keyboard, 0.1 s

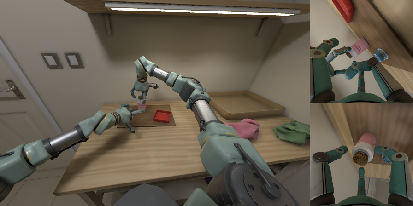R -94 339 625, -13 95 29, -60 16 -78, 75, tips 0 -46 147, 39 23 147, -39 23 147. L -122 376 494, 38 43 82, -18 90 -38, 92, tips 0 -27 98, 58 -34 147, -58 -34 147. Base. Head -39 31. Camera 455, 0 52 85, 100 0 0

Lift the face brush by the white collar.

R> f3 w1 L> x1
